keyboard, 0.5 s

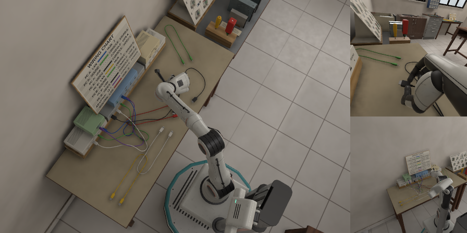R 105 1935 909, -19 89 42, 91 0 41, 5, tips 24 47 154, 25 83 157, 9 64 89, -14 61 80, -31 60 73. Base. Camera 1973, 5 94 33, 100 -6 0

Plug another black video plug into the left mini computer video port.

> d37 f2 s6 e20 x5 ring 0 0 -1
